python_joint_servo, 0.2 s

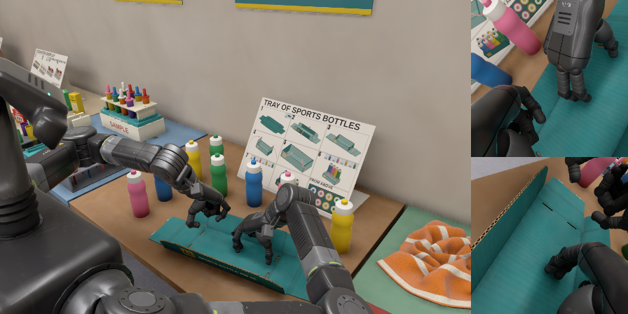R joints 67 33 -63 87 94 -74 -51, 482 -79 17, 0 1 -100, -10 99 1, 77, tips 21 -1 125, 24 90 126, 7 91 125, -10 40 62, -21 39 57. L joints 90 31 -85 116 61 -82 67, 437 37 83, -15 5 -99, -94 32 15, 30, tips 16 -15 107, 16 -78 108, 6 -44 74, -10 -40 66, -21 -39 60. Torso joints 242. Base. Camera -103 -510 699, 68 56 -48, 61 -79 -4
right.servo_j([1.164, 0.580, -1.094, 1.525, 1.649, -1.299, -0.894])
right.gripper.move(0.077)
right.move_thumb(0.021, -0.001, 0.125)
right.move_index(0.024, 0.090, 0.126)
right.move_middle(0.007, 0.091, 0.125)
right.move_ring(-0.010, 0.040, 0.062)
right.move_little(-0.021, 0.039, 0.057)
left.servo_j([1.564, 0.539, -1.489, 2.017, 1.066, -1.430, 1.162])
left.gripper.move(0.030)
left.move_thumb(0.016, -0.015, 0.107)
left.move_index(0.016, -0.078, 0.108)
left.move_middle(0.006, -0.044, 0.074)
left.move_ring(-0.010, -0.040, 0.066)
left.move_little(-0.021, -0.039, 0.060)
torso.move(0.242)
base.move(0.000, 0.000, 0.000)

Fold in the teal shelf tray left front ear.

right.servo_j([1.133, 0.596, -1.100, 1.542, 1.640, -1.282, -0.904])
right.gripper.move(0.062)
right.move_thumb(0.015, 0.005, 0.125)
right.move_middle(0.006, 0.091, 0.126)
right.move_ring(-0.010, 0.041, 0.060)
right.move_little(-0.020, 0.040, 0.054)
left.servo_j([1.566, 0.539, -1.488, 2.015, 1.069, -1.430, 1.160])
left.move_thumb(0.016, -0.015, 0.108)
left.move_middle(0.007, -0.044, 0.075)
left.move_ring(-0.010, -0.040, 0.065)
left.move_little(-0.021, -0.039, 0.059)
